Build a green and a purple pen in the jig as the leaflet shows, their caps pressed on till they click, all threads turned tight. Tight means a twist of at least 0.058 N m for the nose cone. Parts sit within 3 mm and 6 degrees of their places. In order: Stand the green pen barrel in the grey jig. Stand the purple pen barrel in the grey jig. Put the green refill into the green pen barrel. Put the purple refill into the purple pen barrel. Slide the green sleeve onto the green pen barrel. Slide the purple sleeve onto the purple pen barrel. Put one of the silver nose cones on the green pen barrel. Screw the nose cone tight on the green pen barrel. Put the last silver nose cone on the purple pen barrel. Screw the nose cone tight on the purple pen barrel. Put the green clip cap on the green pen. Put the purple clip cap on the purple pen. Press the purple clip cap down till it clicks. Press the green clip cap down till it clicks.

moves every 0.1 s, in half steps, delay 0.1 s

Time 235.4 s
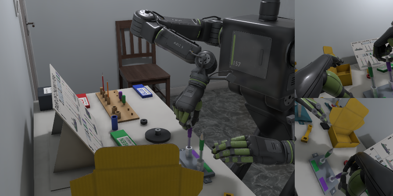C523 R531622467500600500435500424001t518535606i518558607m507544565r490541558l479540552e494549537 L553622427428562532570565531096t515512623i521394624m504394625r487393622l472396602e652638465

R501498502500514500500m500501498r500501498l500501499e507496485
R501498504500534500500t501509495i502490495l500501499
R501498504500546500500t501511495i502489495r499501499
R501498504500550500500t502512494i502489494r499501499l500501500
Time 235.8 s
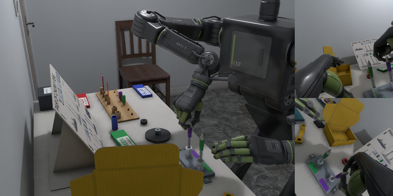C523 R531622467500600500421500439001t517535606i518557608m507545563r490542556l478541551e496549532 L553622427428562532570565531096t515512623i521394624m504394625r487393622l472396602e652638465

R501498504500550500500t502513494i502488494e522504456
R501498504500548500500t503514492i503487492r500501500
R502498506500548500500t503516491i503485491
R502498506502550499500t505519489i504483489
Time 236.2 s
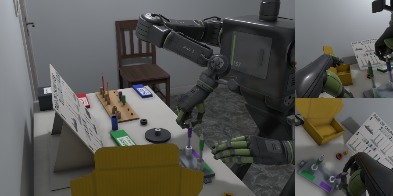C523 R531621467500600500404500471001t516535606i518558608m507545563r490543556l478542551e500551523 L553622427428562532570565531096t515512623i521394624m504394625r487393622l472396602e652639465

R502498506502550499500t505521487i504481487
R502498506500548500500t505522485i504479485e520504469
R502498506500534500500
Re509490490
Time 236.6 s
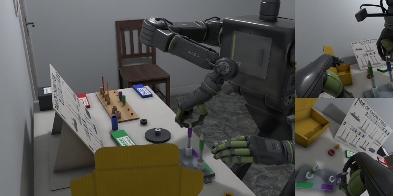C523 R531621467500600500400500503001t516535606i519558608m507545563r490543556l478542551e504553517 L553622427428562532570565531096t515512623i521394624m504394625r487393622l472396602e652638465

R501498504500504500500
hold
hold
R501498504501516497500e511484490
